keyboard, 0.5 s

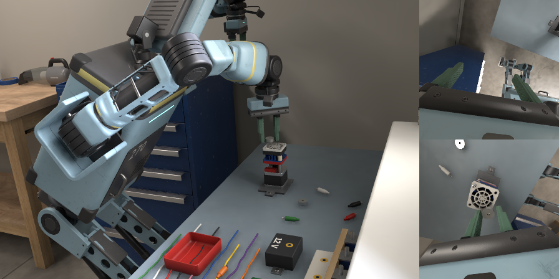R 138 452 1277, 0 100 0, -99 0 -13, 33. L 84 257 1657, 0 100 0, -33 0 -94, 110. Base. Camera 599, -3 33 94, 100 9 0

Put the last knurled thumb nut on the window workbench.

R> q48 x13
